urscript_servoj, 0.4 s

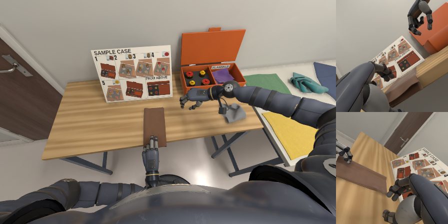R joints 48 59 -74 100 -67 32 120, 484 -160 963, 10 29 -95, 32 89 31, 26, tips 15 26 124, 24 67 125, 7 67 125, -10 40 66, -21 39 60. L joints 18 21 -105 89 -76 -97 115, 344 28 854, 82 -3 -57, -57 2 -82, 70, tips 15 -4 124, 23 -89 125, 6 -89 125, -10 -40 66, -22 -39 60. Torso joints 829. Base. Head -8 58. Camera 119 -10 1526, 52 -7 -85, -14 -99 0
servoj([0.8432, 1.0335, -1.2935, 1.7539, -1.1626, 0.5543, 2.0894]) # right
rq_move(186) # right
set_thumb([0.015, 0.026, 0.124]) # right
set_index([0.024, 0.067, 0.125]) # right
set_middle([0.007, 0.067, 0.125]) # right
set_ring([-0.010, 0.040, 0.066]) # right
set_little([-0.021, 0.039, 0.060]) # right
servoj([0.3107, 0.3613, -1.8308, 1.5549, -1.3252, -1.6843, 2.0007]) # left
rq_move(69) # left
set_thumb([0.015, -0.004, 0.124]) # left
set_index([0.023, -0.089, 0.125]) # left
set_middle([0.006, -0.089, 0.125]) # left
set_ring([-0.010, -0.040, 0.066]) # left
set_little([-0.022, -0.039, 0.060]) # left
set_torso([0.829])
set_base([0.000, 0.000, 0.0000])
set_head([-0.1385, 1.0132])

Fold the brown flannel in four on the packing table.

set_middle([0.006, 0.067, 0.125]) # right
servoj([0.3343, 0.3597, -1.8064, 1.5379, -1.3008, -1.6474, 2.0104]) # left
set_middle([0.006, -0.090, 0.125]) # left
set_little([-0.021, -0.039, 0.060]) # left
set_base([0.000, 0.000, -0.0001])
